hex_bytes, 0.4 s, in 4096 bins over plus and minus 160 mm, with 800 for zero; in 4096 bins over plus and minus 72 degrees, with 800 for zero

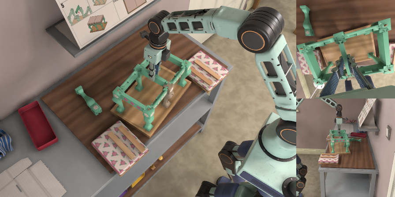R 44 989 718, -4 100 -5, 57 6 82, 14. Base. Camera 1966, 2 85 52, 100 -2 0

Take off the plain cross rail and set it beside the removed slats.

7FE80279281F8017FFFFF800800800
